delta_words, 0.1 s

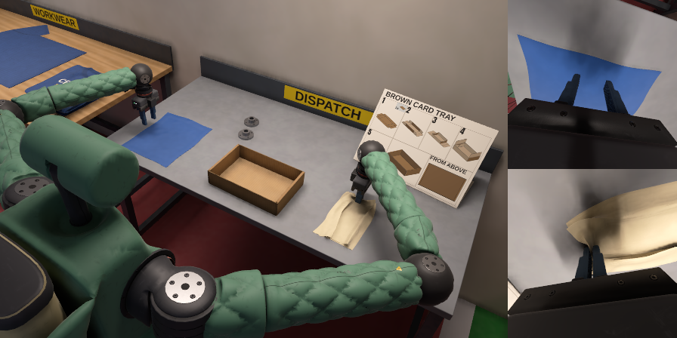R 399 1036 1041, 0 100 0, -55 0 -84, 4. L -429 988 1457, 0 100 0, 51 1 86, 45. Base. Camera 1054, 1 65 76, 100 -2 0

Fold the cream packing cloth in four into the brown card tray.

R right 2 down 1 away 4 tipaway 0 open 28 L right 0 tipaway 0 B500500500
